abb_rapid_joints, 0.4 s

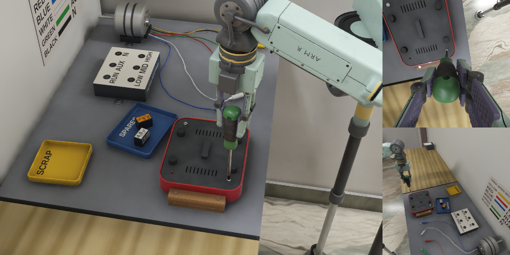R joints -96 111 57 119 54 105 85, 520 162 223, 0 0 -100, -88 48 0, 31. Torso joints 585. Base. Camera 659 885 886, -6 -73 -68, -100 8 0
MoveAbsJ [-96.1,111.4,57.2,118.7,54.3,105.3,84.7], vmax, fine, tool0;
g_MoveTo 30.7;
Set_torso [584.9];
Set_base [0.0,0.0,0.0];

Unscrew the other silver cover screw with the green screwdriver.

MoveAbsJ [-97.2,112.2,57.6,119.1,53.9,104.1,33.4], vmax, fine, tool0;
g_MoveTo 0.2;
Set_base [-0.1,0.2,0.0];
